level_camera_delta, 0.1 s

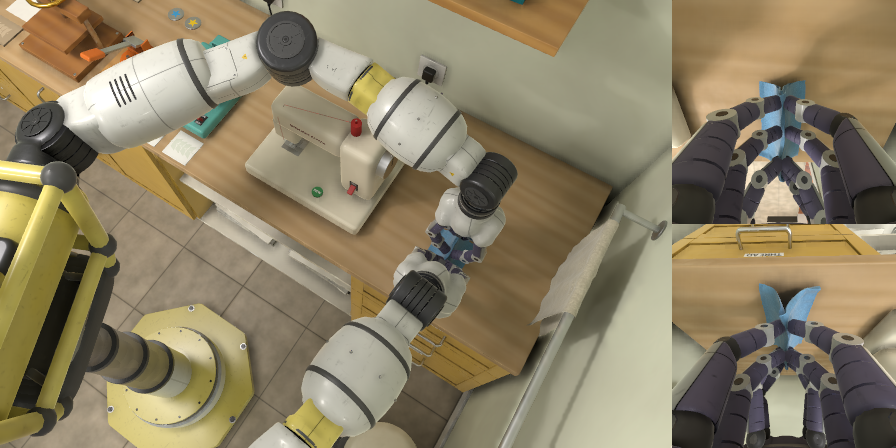R 222 1212 374, 28 86 42, -83 1 55, 0, tips 29 -9 235, 29 17 235, -29 12 235, -29 -8 236. L 281 1227 465, 1 100 0, 84 -1 -54, 0, tips 30 11 234, 29 -15 234, -29 -13 234, -29 13 234. Camera 2112, -2 92 39, 100 2 0

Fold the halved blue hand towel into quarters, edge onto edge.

R497468503499500499499t500521489i500469485m500470484r500532483 L497468503498501499500t500475486i500538480m500537479r500463481
